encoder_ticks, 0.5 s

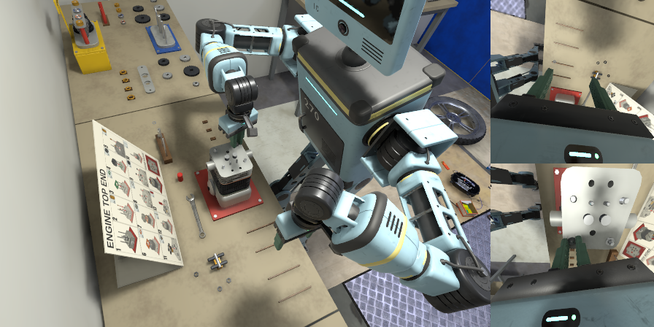R joints 113 21 -84 112 -84 96 -14, 384 -37 209, 0 0 -100, 97 26 0, 14. L joints 116 67 -76 117 -77 107 -37, 397 330 277, 0 0 -100, 100 1 0, 70. Torso joints 468. Base. Camera 653 502 920, -30 -51 -81, -91 40 8
3329,2286,1093,3318,1098,3135,1891,14,3373,2805,1183,3380,1172,3267,1631,70,468,0,0,2048

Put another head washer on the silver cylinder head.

3325,2287,1091,3320,1093,3133,1891,0,3373,2805,1183,3381,1172,3267,1631,70,468,0,0,2048
